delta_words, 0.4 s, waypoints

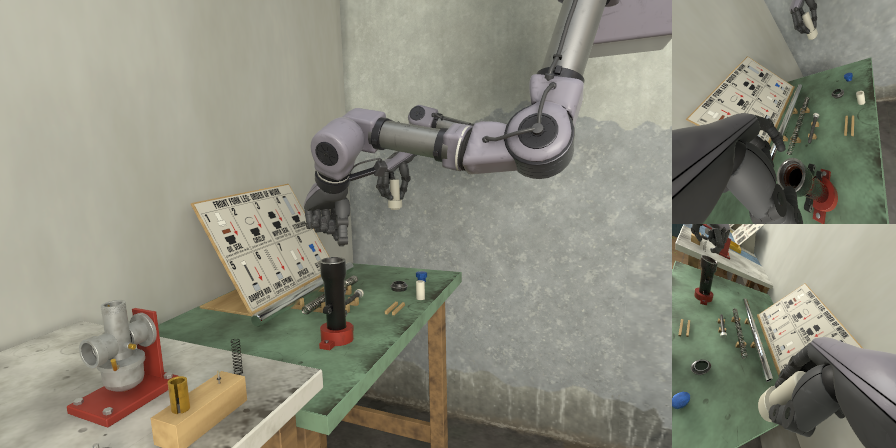R 164 183 1440, -1 100 -2, -96 -1 -29, 20, tips 14 26 124, 22 61 125, 5 61 124, -12 43 56, -28 40 51. L -10 212 947, 2 100 -2, 28 -2 -96, 30, tips 15 -16 109, 24 -77 110, 5 -43 74, -11 -40 66, -27 -37 59. Base. Camera 415, -1 18 98, 100 6 0

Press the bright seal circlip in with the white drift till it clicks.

R right 0 close 15t503526491i499487495m500487494r500500500l500500500 L left 1 near 1 close 1t500500500i499500500m500500500r500500500l500500499 B500500500
